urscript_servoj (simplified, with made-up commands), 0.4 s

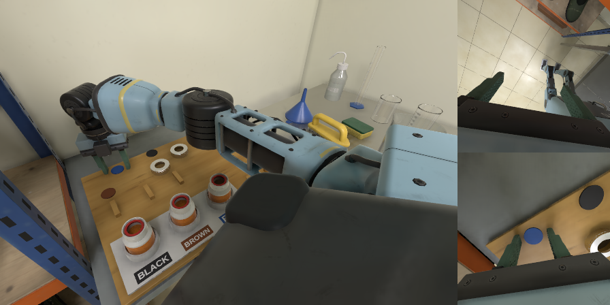R joints 108 22 -85 43 -95 89 -122, 667 -262 24, -1 0 -100, -59 -80 1, 50. L joints 44 126 13 130 -41 93 -142, 261 345 294, 0 0 -100, 0 -100 0, 110. Torso joints 441. Base. Head -56 40. Camera 141 -71 454, 43 -64 -64, -83 -55 0
right: servoj([1.8805, 0.3778, -1.4897, 0.7583, -1.6624, 1.5568, -2.1259])
right: rq_move(139)
left: servoj([0.7625, 2.2004, 0.2211, 2.2621, -0.7182, 1.6179, -2.4783])
left: rq_move(0)
set_torso([0.441])
set_base([0.000, 0.000, 0.0000])
set_head([-0.9827, 0.6927])

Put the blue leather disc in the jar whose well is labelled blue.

right: servoj([1.8792, 0.3779, -1.4900, 0.7578, -1.6632, 1.5545, -2.1260])
right: rq_move(183)
left: servoj([0.7613, 2.2012, 0.2219, 2.2620, -0.7179, 1.6173, -2.4782])
